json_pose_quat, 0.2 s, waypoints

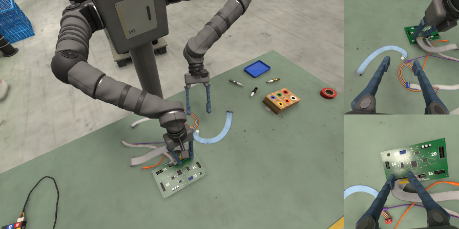R 702 -140 34, 26 0 -97, -9 -100 -2, 37. L 578 17 103, 59 -31 -74, -47 -88 0, 70. Camera 898 -252 692, -51 22 -83, 51 85 -9
{"right": {"position": [0.702, -0.140, 0.034], "rotation": [0.006, -0.990, 0.048, -0.129], "gripper": 0.037}, "left": {"position": [0.578, 0.017, 0.103], "rotation": [0.087, 0.906, -0.224, 0.349], "gripper": 0.070}}

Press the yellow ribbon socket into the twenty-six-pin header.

{"right": {"position": [0.699, -0.139, 0.031], "rotation": [0.006, -0.991, 0.048, -0.125], "gripper": 0.031}}
